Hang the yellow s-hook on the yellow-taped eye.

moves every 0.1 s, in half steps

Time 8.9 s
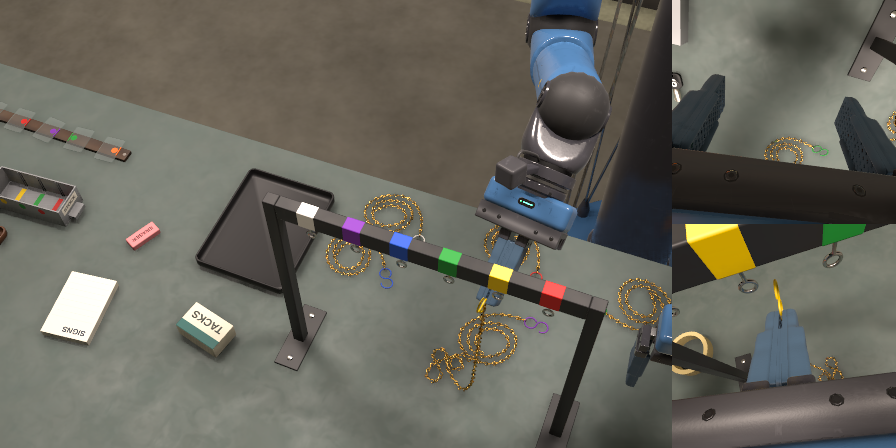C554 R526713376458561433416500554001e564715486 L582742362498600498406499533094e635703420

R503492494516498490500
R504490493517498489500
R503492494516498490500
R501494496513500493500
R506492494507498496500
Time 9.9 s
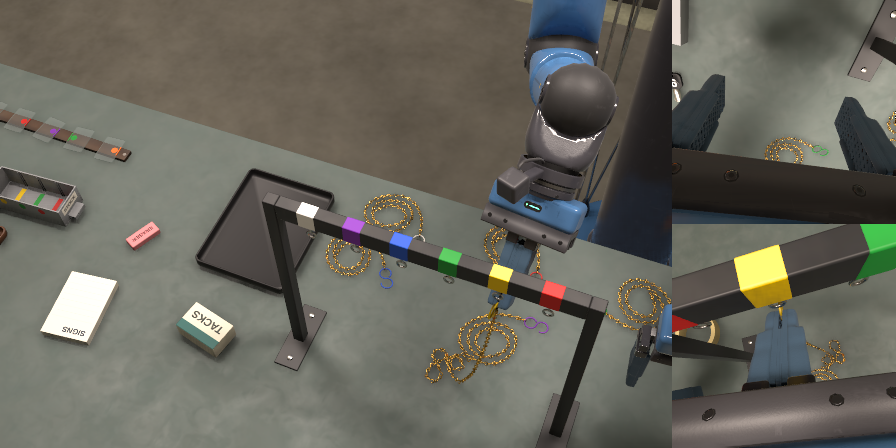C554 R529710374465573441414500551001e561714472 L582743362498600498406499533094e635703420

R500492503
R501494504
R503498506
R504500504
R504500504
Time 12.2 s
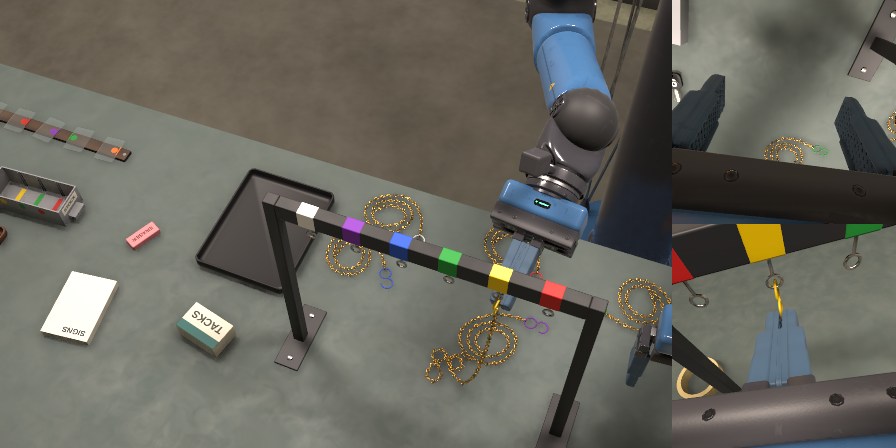C554 R529712374453537420414500551001e565714497 L582743362498600498406499533094e635703420

R501502501501500499540
R501502501501500499540
R500498500500500500540
R500498500500500500540
R500498500500500500535
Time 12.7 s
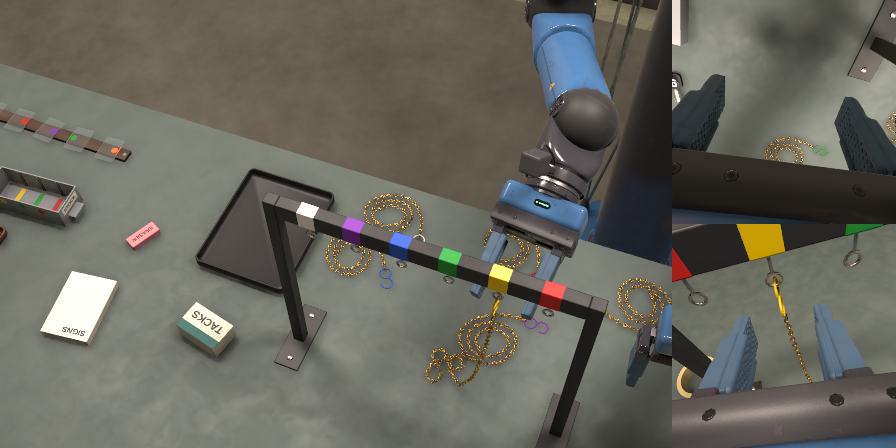C554 R529712374453538420414500551057e565714497 L582743362498600498406499533094e635703420

hold
hold
hold
R501498501
R504492507501500499500
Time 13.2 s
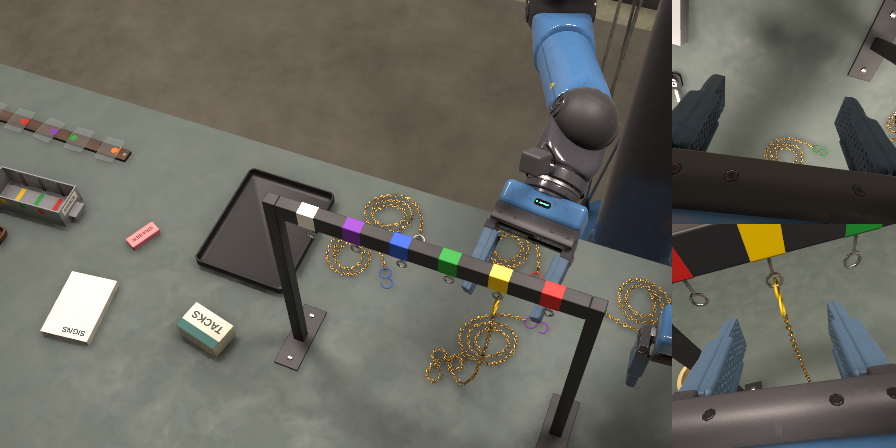C554 R529712374453538420414500551070e565714497 L582743362498600498406499533094e635703420

R508486514504500499500
R515474527507500496500
R522462537509500494500
R524456541511500494500
R524456541511500494500
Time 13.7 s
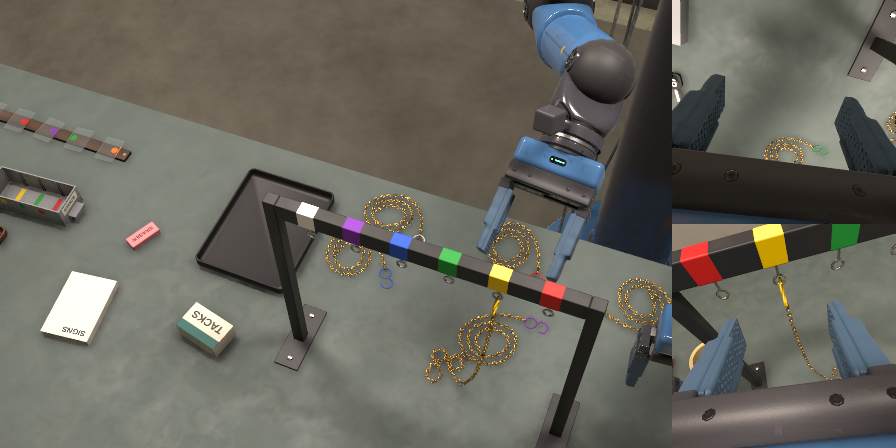C554 R534702383455546423414500551070e564714498 L582743362498600498406499533094e635703420

R521464536509502494500
R515474527507500496500
R508484514
hold
hold
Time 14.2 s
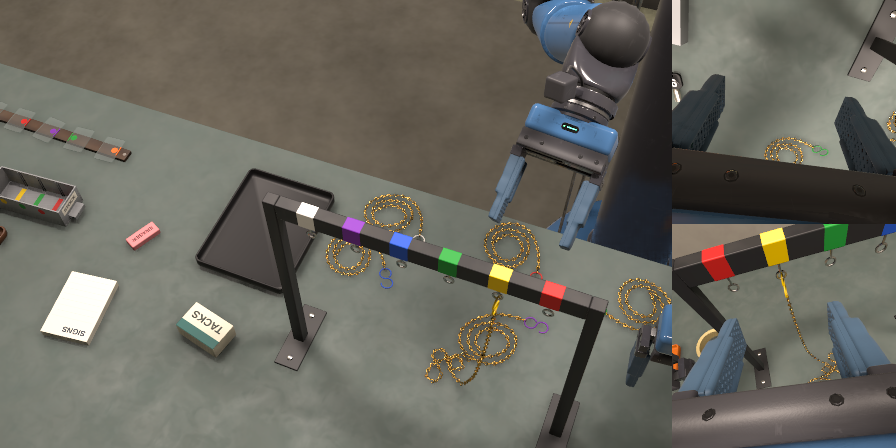C554 R537697388456550425414500551070e564714497 L582743362498600498406499533094e635703420

hold
hold
hold
hold
hold
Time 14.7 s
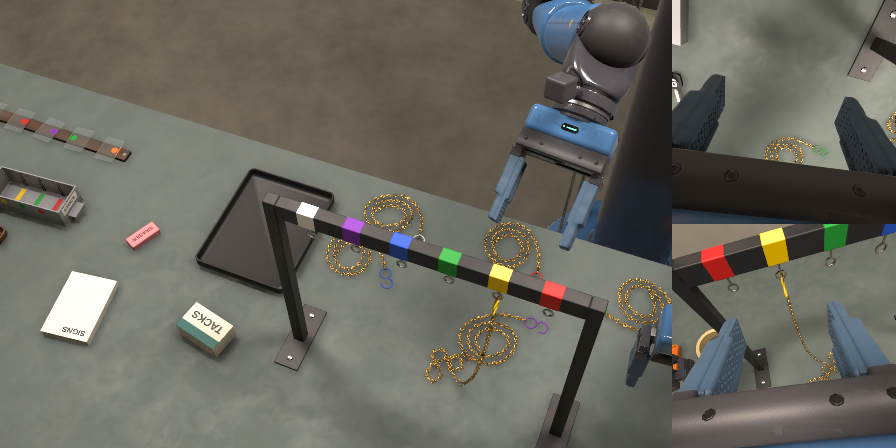C554 R537698388456550425414500551070e564714497 L582743362498600498406499533094e635703420

hold
hold
hold
hold
hold
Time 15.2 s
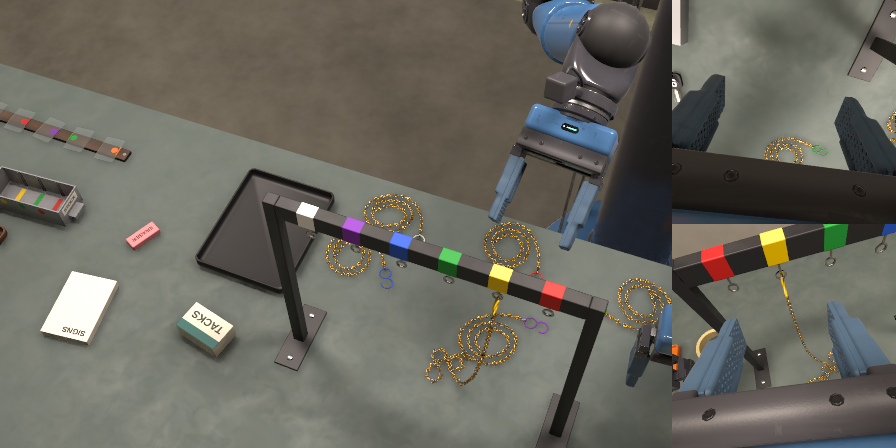C554 R537698388456550425414500551070e564714497 L582743362498600498406499533094e635703420

done
